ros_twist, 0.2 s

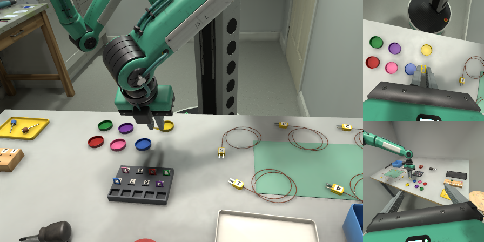R 533 -47 308, 35 86 -37, 93 -37 2, 110. L 546 392 65, -31 -23 -92, -61 80 1, 13. Camera 842 835 459, -52 -61 -60, -72 69 -8

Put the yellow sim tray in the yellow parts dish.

right_twist: {linear: {x: 0.000, y: 0.000, z: 0.000}, angular: {x: 0.00, y: 0.00, z: 0.00}}
right_gripper: {position: 0.110}
left_twist: {linear: {x: -0.063, y: -0.028, z: -0.025}, angular: {x: -0.30, y: 0.38, z: 0.00}}
left_gripper: {position: 0.009}
